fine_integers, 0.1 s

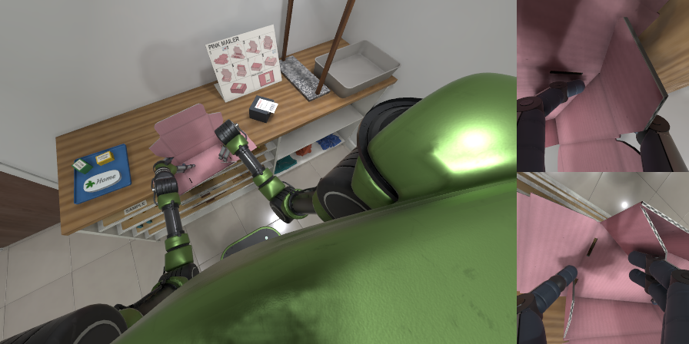R 562 -117 852, 9 30 -95, -61 77 18, 59, tips 0 -39 145, 12 37 147, -12 38 147. L 652 114 835, 60 -42 -68, 76 56 33, 43, tips 0 9 148, 12 -29 147, -12 -73 148. Base. Camera 84 -30 1594, 38 -21 -90, -48 -87 0
56234,-11729,85167,-9254,27831,3815,5890,0,-3859,14522,1152,3684,14664,-1152,3797,14655,65158,11388,83465,11842,19900,-742,4256,0,872,14755,1151,-2878,14719,-1152,-7310,14811,0,0,0

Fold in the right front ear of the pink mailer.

58060,-14592,88009,-10759,26785,3879,5962,0,-3813,14497,1151,3884,14664,-1151,3798,14666,65178,11663,82527,11918,19895,-430,4014,0,468,14599,1152,-3711,14930,-1151,-6788,15006,-9,1,1
